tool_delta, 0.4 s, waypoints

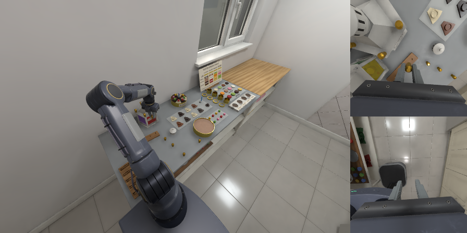R 452 482 -85, 0 100 0, 68 0 -73, 35. L -167 613 595, 0 100 0, 94 0 -33, 18. Base. Head 47 46. Camera 796, 0 72 69, 100 0 0

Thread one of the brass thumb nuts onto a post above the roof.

R500500500 L468380471501499407497 B500500500 E499500
